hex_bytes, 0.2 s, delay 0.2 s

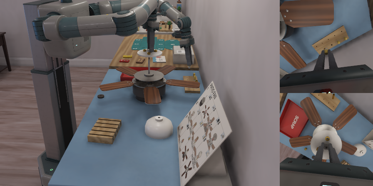R 57 466 1568, -1 100 -1, 35 0 -93, 20. L 315 606 1715, 18 98 -10, 48 0 88, 14. Base. Camera 771, -1 43 90, 100 1 0

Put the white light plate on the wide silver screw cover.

7FC7FC8AD800800800FFF7FD7FA800800800800FFF800800800
